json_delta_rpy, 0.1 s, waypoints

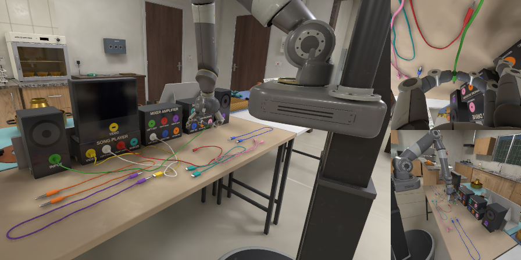R 462 -214 107, 13 -36 -92, 98 18 7, 6, tips 0 -19 157, 30 94 177, 0 11 160, -30 96 176. Base. Camera -7 718 437, 47 -82 -32, -86 -51 4

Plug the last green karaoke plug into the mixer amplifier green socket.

{"arm": {"position": {"x": 15.6, "y": 46.9, "z": 24.5}, "rotation": {"roll": 9.7, "pitch": 1.9, "yaw": 14.6}, "grip": 0.00, "thumb": {"thumb_x": 0.0, "thumb_y": 21.0, "thumb_z": -14.5}, "index": {"index_x": 0.0, "index_y": 0.4, "index_z": -0.3}, "middle": {"middle_x": 0.0, "middle_y": -31.0, "middle_z": -24.0}, "ring": {"ring_x": 0.0, "ring_y": -0.7, "ring_z": 0.3}}, "base": {"forward": 0.2, "left": 0.0, "turn_left": -0.1}}
